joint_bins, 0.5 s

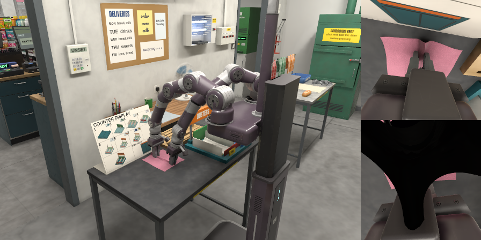R joints -55 68 44 38 -27 26 80, 374 180 16, 24 -1 -97, -2 -100 0, 15. L joints -1 70 32 51 0 27 0, 515 180 13, 1 0 -100, -1 -100 0, 15. Torso joints 854. Base. Camera -550 1170 832, 61 -70 -37, -76 -65 -1

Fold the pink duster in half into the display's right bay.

128 128 128 128 128 127 128 23 128 128 128 128 128 127 128 25 128 128 128 128
